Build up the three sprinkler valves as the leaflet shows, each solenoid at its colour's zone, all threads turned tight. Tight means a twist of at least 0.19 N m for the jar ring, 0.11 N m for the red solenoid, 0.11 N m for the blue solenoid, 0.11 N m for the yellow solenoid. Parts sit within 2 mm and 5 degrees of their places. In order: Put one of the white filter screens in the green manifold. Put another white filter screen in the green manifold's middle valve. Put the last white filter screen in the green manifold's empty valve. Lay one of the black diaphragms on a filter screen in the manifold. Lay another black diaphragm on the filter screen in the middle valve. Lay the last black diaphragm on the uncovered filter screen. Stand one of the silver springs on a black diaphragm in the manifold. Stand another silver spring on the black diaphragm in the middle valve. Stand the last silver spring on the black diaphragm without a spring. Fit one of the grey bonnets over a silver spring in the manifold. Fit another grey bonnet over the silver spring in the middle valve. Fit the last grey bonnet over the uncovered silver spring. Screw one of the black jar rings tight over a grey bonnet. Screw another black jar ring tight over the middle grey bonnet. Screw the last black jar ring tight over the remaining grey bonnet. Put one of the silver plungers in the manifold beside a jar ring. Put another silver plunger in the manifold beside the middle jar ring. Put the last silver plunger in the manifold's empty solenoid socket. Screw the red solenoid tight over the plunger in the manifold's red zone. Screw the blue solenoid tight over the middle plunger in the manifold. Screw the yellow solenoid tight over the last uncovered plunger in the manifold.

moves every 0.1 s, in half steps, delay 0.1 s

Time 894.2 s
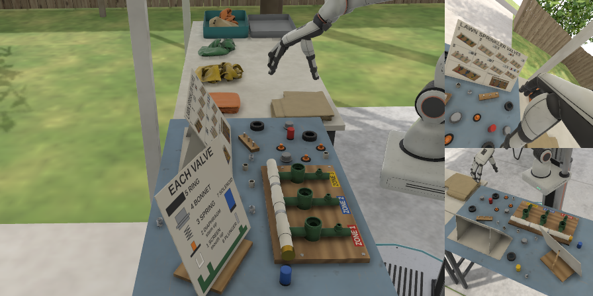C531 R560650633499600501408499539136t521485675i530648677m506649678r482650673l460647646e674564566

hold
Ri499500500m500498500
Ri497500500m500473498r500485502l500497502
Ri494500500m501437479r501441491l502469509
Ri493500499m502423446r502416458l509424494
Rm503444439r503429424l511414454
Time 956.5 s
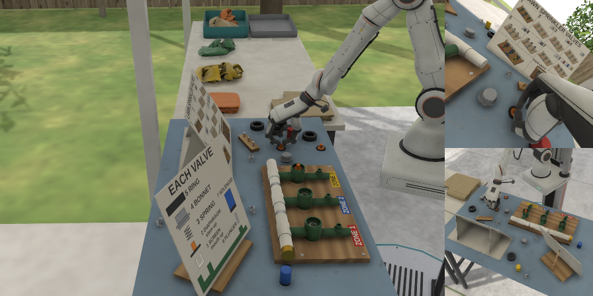C531 R549717617493600500400493499000t524552656i526577658m509562605r486557594l470555585e636571591

Rm500499495r500500496l501500496
Rt501504498i501495498m500500495r500500496l501501496
Rm500500495r500500496l501501496
hold
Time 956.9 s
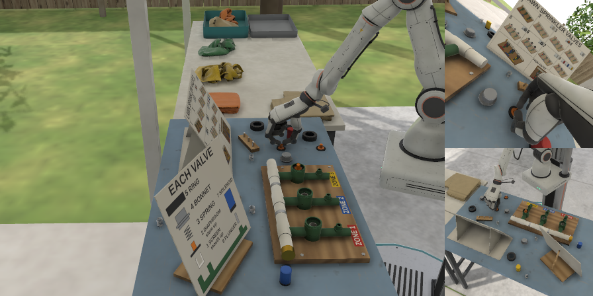C531 R550718617493600500400493499000t524552655i526577657m509562600r486557590l470556581e636571591

Rm500500496r500501496l500501497
Rm500501497r500501497l500501497
R503492499
R501480498m500501498r500501498
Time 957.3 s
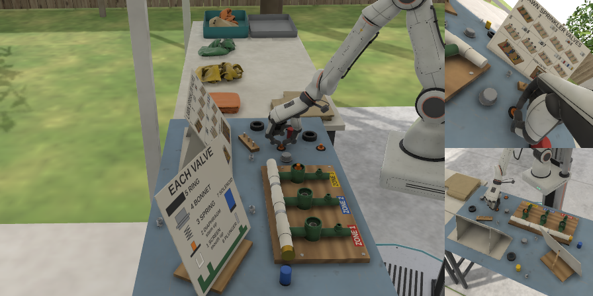C531 R550718617494600500400494499000t525552655i526577657m509562595r486558585l469558577e636571591

R501462498
R500446496
R497432488500498500500
R492424474501496498500
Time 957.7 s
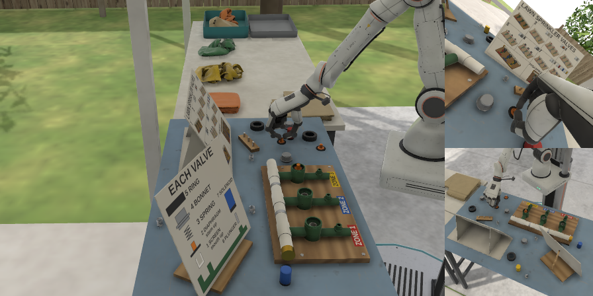C531 R549708616493600500400493499000t525552655i526577657m509563594r486559584l470558576e642568587

R487422461501494498500
R484426446499494497500
R480430429498492495500
R480436420500492496500
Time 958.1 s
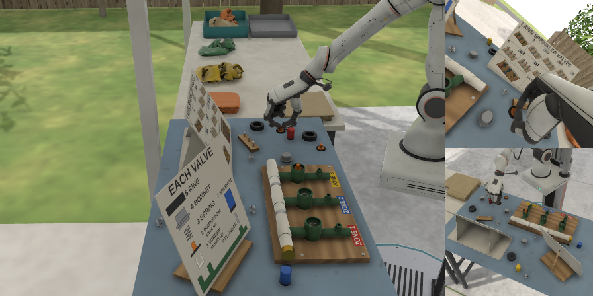C531 R546692606494600501400494496000t525552655i526577657m509563594r486559584l470558576e653565578

R485440415500494496500
R491444412498496495500
R496450414498496495500
R502454410498498495500
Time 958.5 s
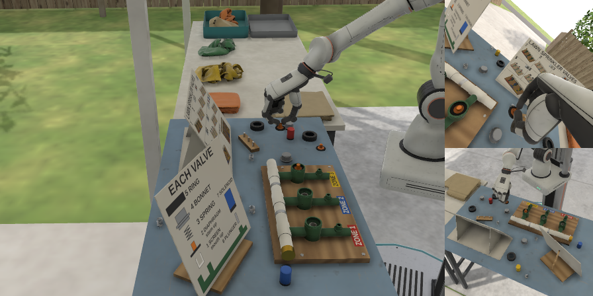C531 R543680588497600501400498492000t525552655i526577657m509563594r486559584l470558576e662564573

R508458404
R514462400497500496500
R515466397498500495500
R516472395498502495500
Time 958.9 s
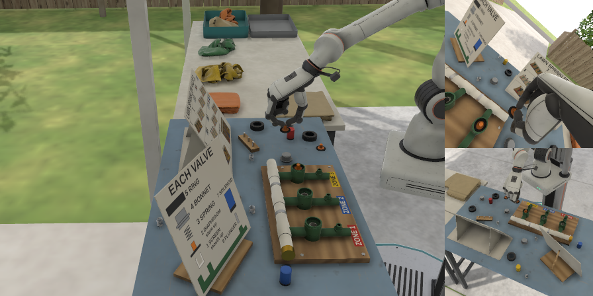C531 R545671567500600501400500491000t525552655i526577657m509563594r486559584l470558576e670563571

R517482398498504495500
R518490405497508496500
R518500415497514496500
R520510425497518496500
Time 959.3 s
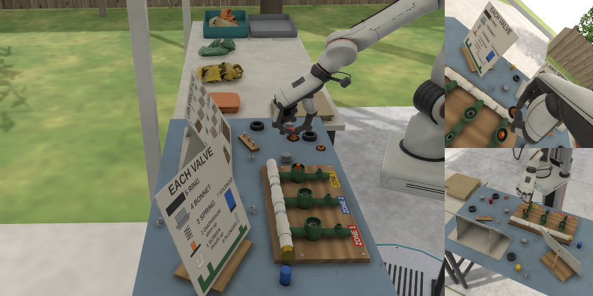C531 R548668545503600501400503496000t525552655i526577657m509563594r486559584l470558576e673564572

R519520436497522496500
R520530443497526496500
R520540448499528497500
R522554453499532497500
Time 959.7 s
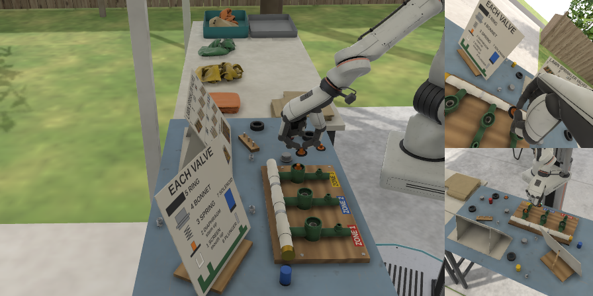C531 R552673531505600499401505514000t525552655i526577657m509563594r486559584l470558576e668563572

R521566461497530496500
R515574474497526496500
R510572483498518499500
R508564493498510499500
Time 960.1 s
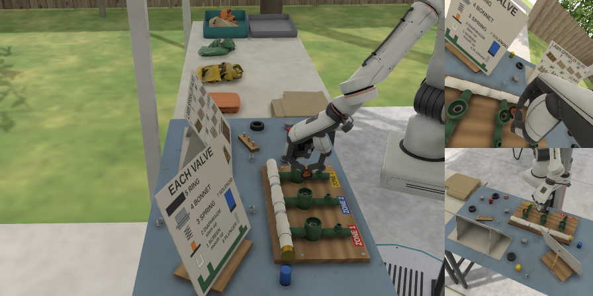C531 R556688523507600497407507535000t525552655i526577657m509563594r486559584l470558576e658564566

R505550498
R502534501499502502500
R502518501
hold
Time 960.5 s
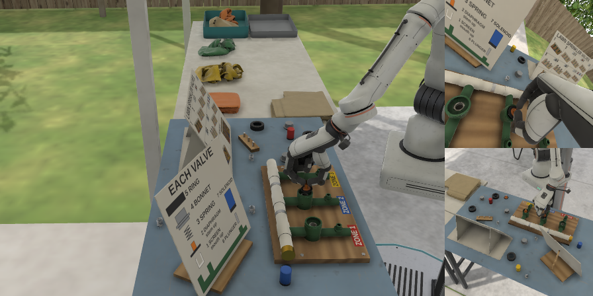C531 R556698522506600497408507538000t525552655i526577657m509563594r486559584l470558576e651565561

hold
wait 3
R500498504
hold
hold
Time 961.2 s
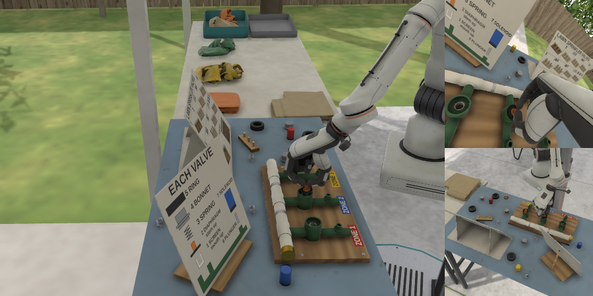C531 R556698522506600497408507538000t525552655i526577657m509563594r486559584l470558576e651565561

hold
R501502503502502501500
R499506502
R499506502501500503500
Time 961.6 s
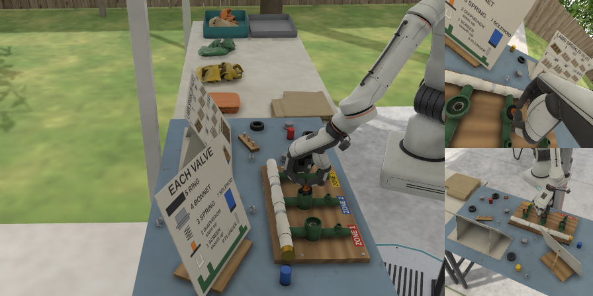C531 R556698522506600497408507538000t525552655i526577657m509563594r486559584l470558576e651566560

R498504504
R498504504
R498504504501500503500
R501502503505500509500
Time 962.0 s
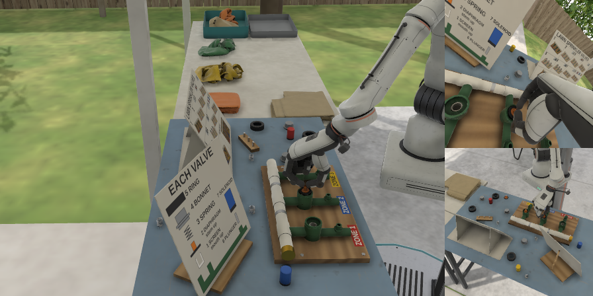C531 R556700522505600497408505538000t525552655i526577657m509563594r486559584l470558576e649566560

R506502501507500514500
R505502498504500511500
hold
hold
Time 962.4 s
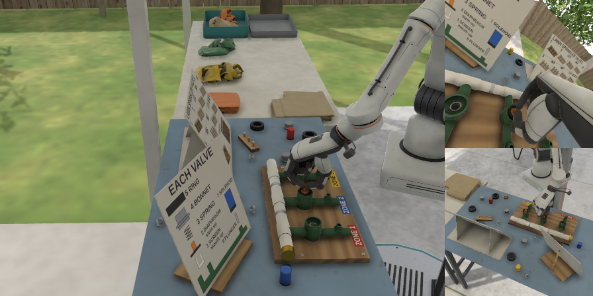C531 R556701522498600501408498538000t525552655i526577657m509563594r486559584l470558576e650566559

hold
R504502502500500504500
R504504500503500508500
R504506500503500508500
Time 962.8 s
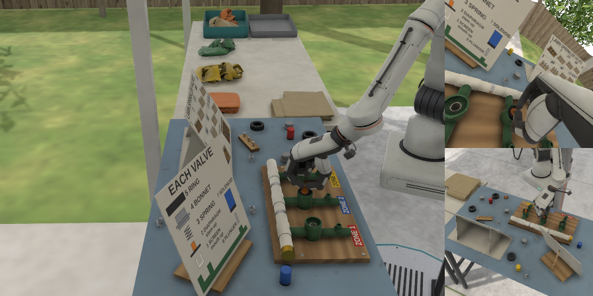C531 R556701522496600501408496538000t525552655i526577657m509563594r486559584l470558576e650566558

R502506501502500505500
R502504501501500503500
hold
hold
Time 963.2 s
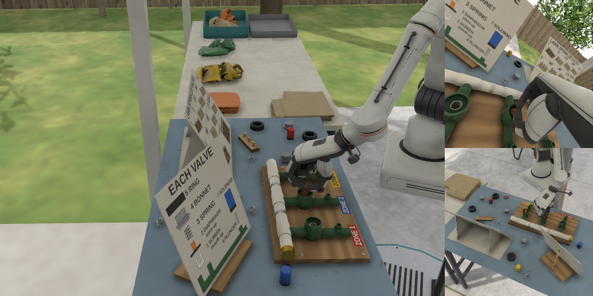C531 R556702522492600502408492538000t525552655i526577657m509563594r486559584l470558576e649566557

hold
Rt500502499i500498499
Rt501500500i500499500
Rt500499500i500501500
Rt500498500i500502500
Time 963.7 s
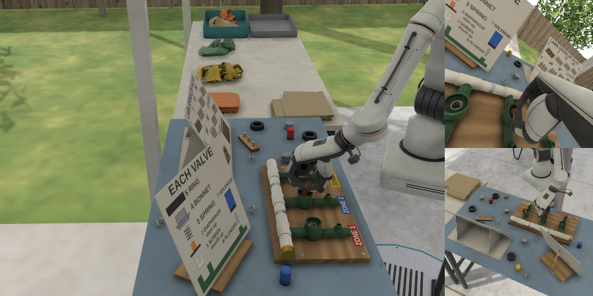C531 R556702522492600503408492538000t525551655i526577657m509563594r486559584l470558576e649566557

Rt500497500i500503500
Rt500494500i499509500m500500503r500499503l500499502
Rm500499507r500497504
Rt499498500m500499507r500497505l500499502
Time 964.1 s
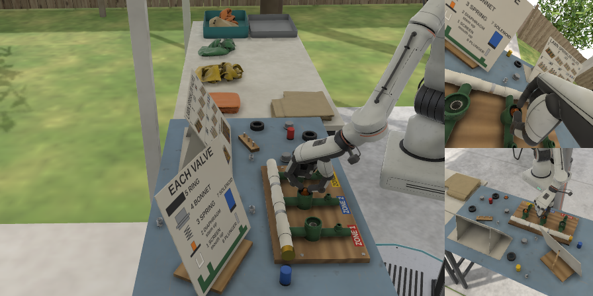C531 R556702522492600503408492538005t525547655i526583657m509563595r486558585l469557577e649566557

Rt499501500m500499507r500498504l500500502
Ri499501499m500500503r500500503l500500502
Rm500500503r500500503l500500502
Rm500500502r500501502l500500502
Rr500501502l501500502
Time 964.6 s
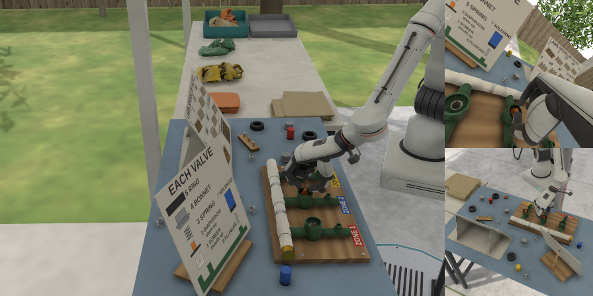C531 R556702522492600502408492538006t524547655i525587657m509562604r486556591l469557580e649566557

Ri500499500r500501502l501500502
Rl500500502
R501490503t500497500i500502500l500500502
R501474503l500499502
R502450505500498500500
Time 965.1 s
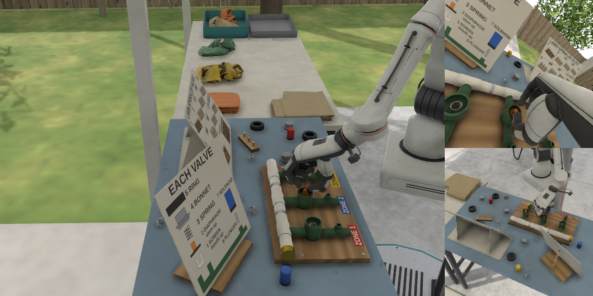C531 R556701522492600503408492538008t524546655i525588657m509562605r486557594l469557583e649566557

R501426507500492500500l501499501
R497412516500484500500
R492404532500474500500
R488408545501468498500
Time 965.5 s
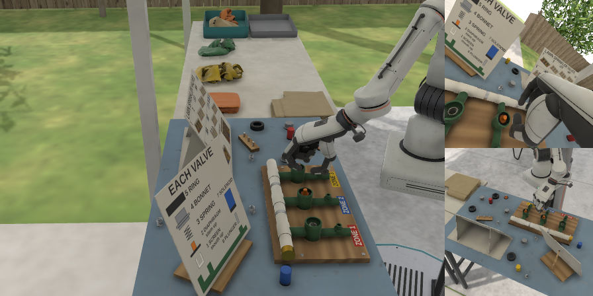C531 R555685525491600502405491530010t524544655i525589657m509562605r486557594l470555585e660564566

R483424554500470500500
R478440560500474500500
R478454565500480500500
R478462569500484500500
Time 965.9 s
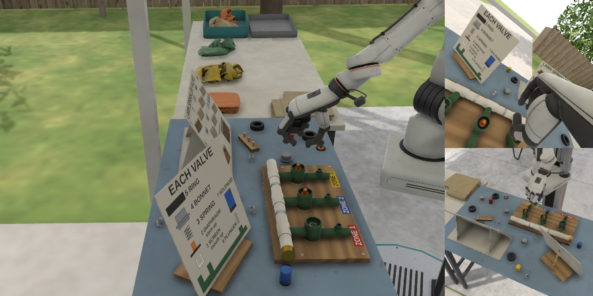C531 R551669536492600501401492509011t524544655i525589657m509562605r486557594l470555585e675564575

R480470575500488500500
R484478576500492500500
R487482580502494501500
R495488582502496501500
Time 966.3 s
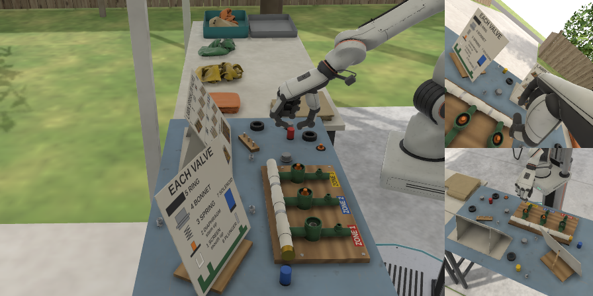C531 R547664552492600499400492501011t524544655i525589657m509562605r486557594l470555585e680564573

R502494585502496501500
R515500586
R526504585500498500500
R535508581501496498500
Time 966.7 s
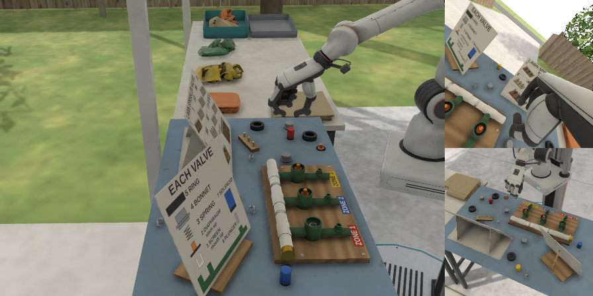C531 R549663571492600500400492498010t524544655i525589657m509562605r486557594l470555585e682565570

R540516574503494499500
R543522569503492499500
R546526562501490498500
R545532559501488498500
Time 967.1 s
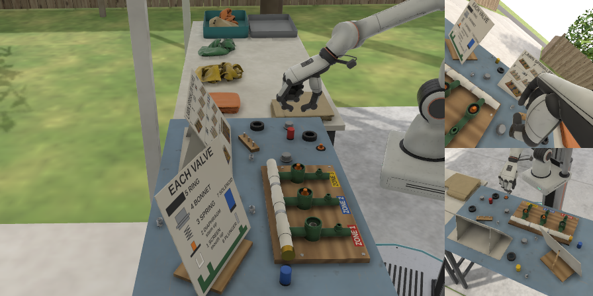C531 R557667586492600499401492493010t524544655i525589657m509562605r486557594l470555585e686566565

R545536554503486499500
R547542551504482497500
R546546548502478496500
R548554549501474498500
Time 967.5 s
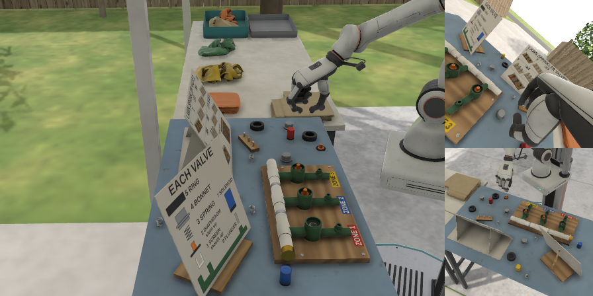C531 R568675598492600499402492481010t524544655i525589657m509562605r486557594l470555585e683565562

R549560547501470498500
R549570547502466496500
R549576547502462496500
R546580544499462497500
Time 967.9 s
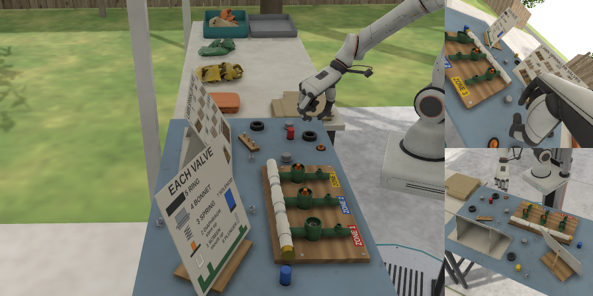C531 R578688608493600498409493459010t524544655i525589657m509562605r486557594l470555585e670564568

R543578536499466497500
R534568527502472496500
R525560518502478496500
R515548511502486496500
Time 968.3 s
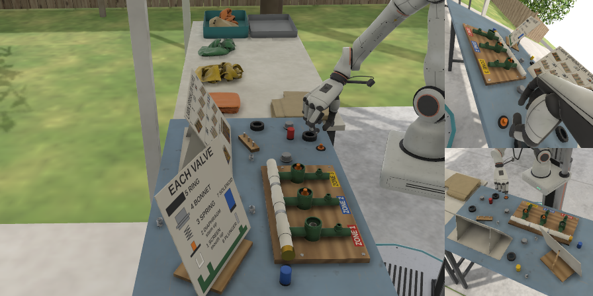C531 R586704615494600496421493439010t524544655i525589657m509562605r486557594l470555585e656565585

R508536506
R504520502
hold
hold
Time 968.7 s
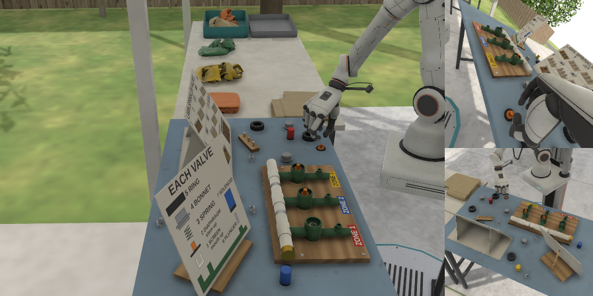C531 R588711616496600496424494436010t524544655i525589657m509562605r486557594l470555585e650568593

hold
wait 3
R499500497
hold
hold
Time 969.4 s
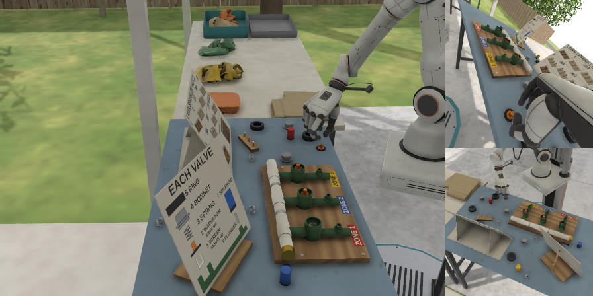C531 R587711616496600497424494436010t524544655i525589657m509562605r486557594l470555585e651568593

hold
R502510501
R502522501
R502526501500498500500
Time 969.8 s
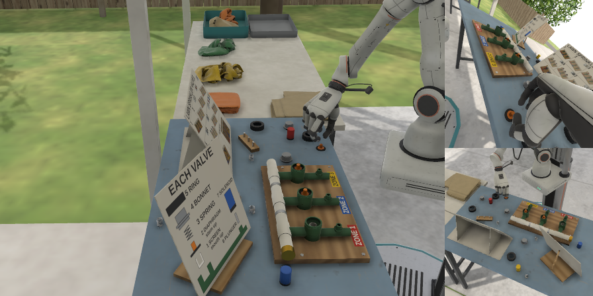C531 R587713616496600496424494436010t524544655i525589657m509562605r486557594l470555585e650568594

R501522498
R501518498
R501512498
R502506501
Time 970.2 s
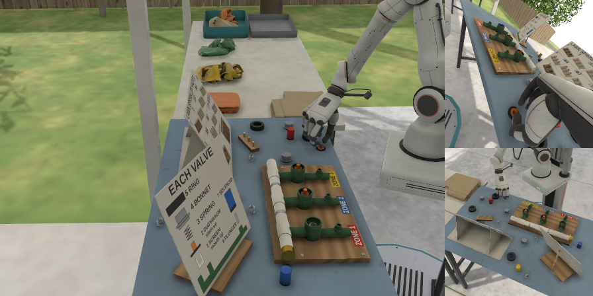C531 R587717616496600496424494435010t524544655i525589657m509562605r486557594l470555585e647570598

hold
hold
hold
Rt500506500i500495500
hold
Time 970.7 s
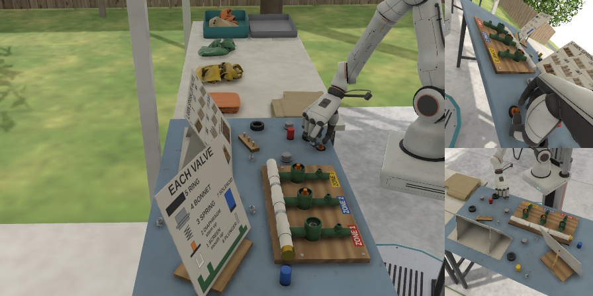C531 R588718616496600496424494435010t524544655i525589657m509562605r486557594l470555585e647570598

Ri500495500
Rt500503500i501495500
Ri501495500
Rt500502500i501495500
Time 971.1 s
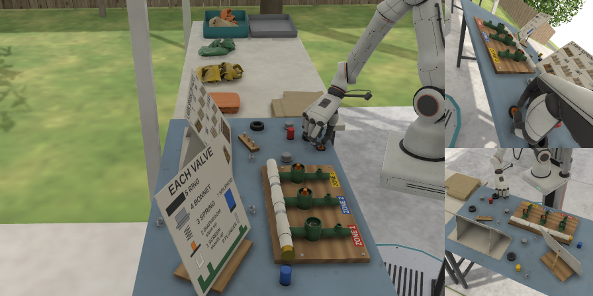C531 R588718616496600496424494435001t524550655i526583657m509562605r486557594l470555585e647570598

Rt500503500i500495500
Rt500504500i500495500
Rt500504500i500495500
Rt500501499i500498499
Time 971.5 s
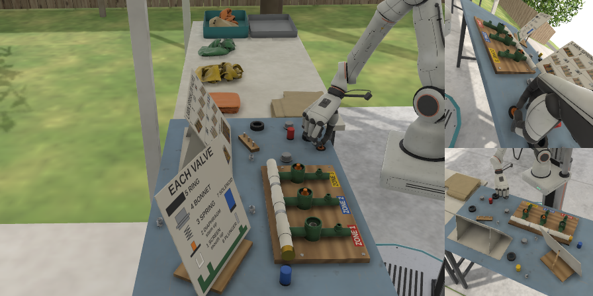C531 R588718616496600496424494435000t524552656i526578658m509561605r486557594l470555585e647570598

Rt501503497i501496497m499500497r500501497l500501498
Rm500500495r500500496l501500496
Rt501505498i501496498r500500496l501500496
Rm500500495r500500496l500501496
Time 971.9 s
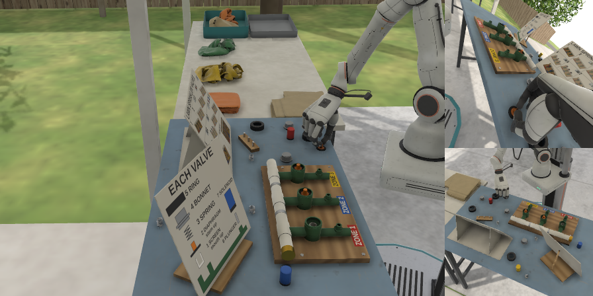C531 R588718616496600496424494435000t525552655i526577657m509562601r486557591l470556582e647570598

Rm500500496r499500496l500500496
hold
Rt500504498m500501497r499501497l500501497
R501490498
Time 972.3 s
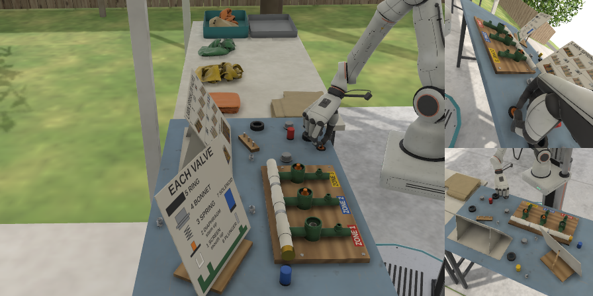C531 R588718616496600496424494435000t525552655i526578657m509562597r486556586l470556578e647570598

R501472498
R498452490m500500499r500502499
R495438478500496500500
R489436453501492498500
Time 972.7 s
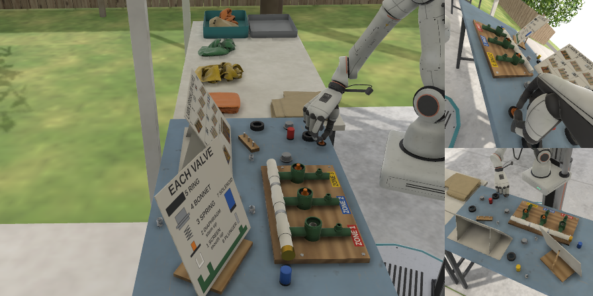C531 R587711614495600497424494435000t524552655i526577657m509563594r486558584l469558576e650568593

R484444426501488498500
R477456403501486498500
R474468391501482498500
R473478383501482498500
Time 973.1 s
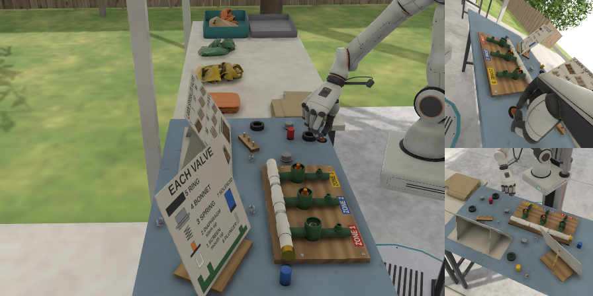C531 R583699598497600499430497428000t524553655i526577657m509563594r486559584l469558576e658564579

R472484381501482498500
R474486382498482499500
R472486381498482499500
R471488383500482500500
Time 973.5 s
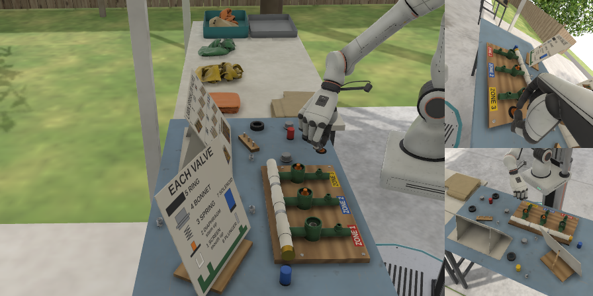C531 R577696572500600501441501419000t524553655i526577657m509563594r486559584l469558576e663563573

R472488381499480502500
R474490382497482501500
R472490381497482501500
R472490381497482501500
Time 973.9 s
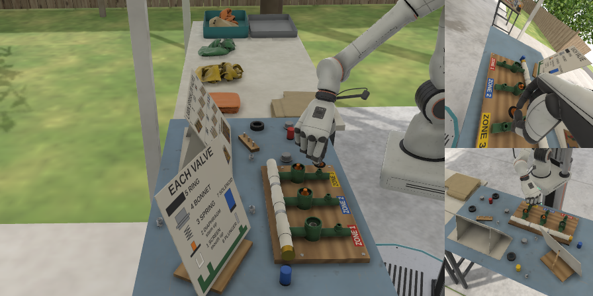C531 R570694546501600504453504412000t524553655i526577657m509563594r486559584l469558576e661564572

R473488383500482500500
R473490383500482500500
R472490381497482501500
R473490383497482501500
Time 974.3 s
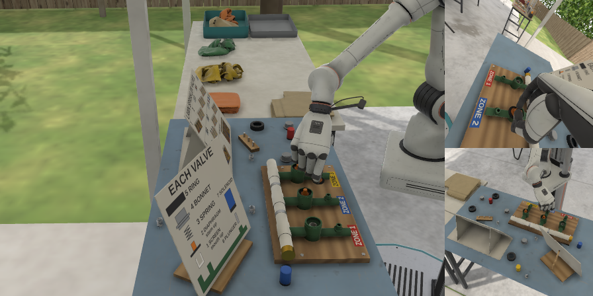C531 R564692521502600506465507406000t524553655i526577657m509563594r486559584l469558576e652565568

R474490386499482502500
R476496391499484502500
R478504406499486502500
R483514428497488501500
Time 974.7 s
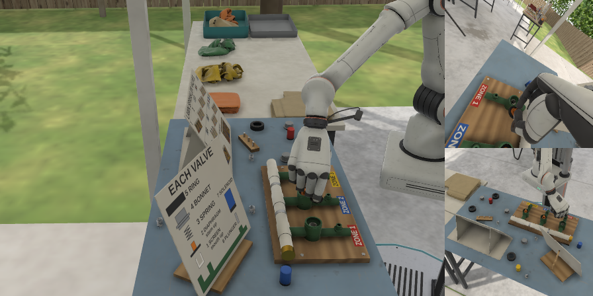C531 R558691497501600509478509403000t524553655i526577657m509563594r486559584l469558576e641568561

R487528448497492501500
R492534470497496501500
R496530489
R500520500
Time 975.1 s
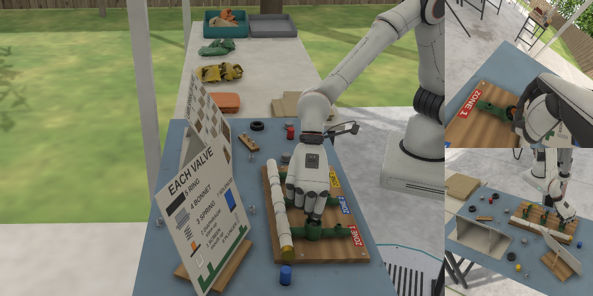C531 R555696486501600509483509402000t524553655i526577657m509563594r486559584l469558576e632572554

R501510503
hold
hold
hold
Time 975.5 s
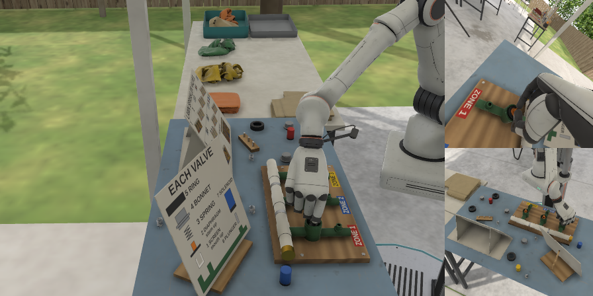C531 R555698486501600508483508402000t524553655i526577657m509563594r486559584l469558576e631573553

hold
hold
R503498504
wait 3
R500500500
R501504498497500501500
